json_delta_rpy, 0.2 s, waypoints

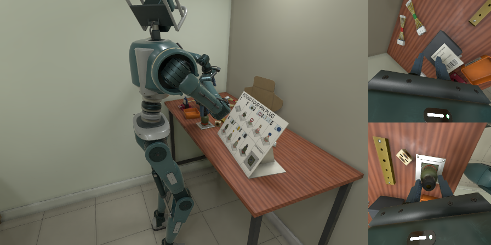R 321 120 88, 1 1 -100, -91 -41 -1, 41. L 470 337 181, 38 10 -92, -82 -41 -39, 30. Base. Camera -174 -1050 674, 26 85 -46, 95 -31 -3

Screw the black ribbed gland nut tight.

{"right": {"position": {"x": 1.5, "y": -0.1, "z": 0.0}, "rotation": {"roll": 0.0, "pitch": 0.0, "yaw": 27.0}}, "left": {"position": {"x": 0.2, "y": 0.0, "z": -0.3}}}
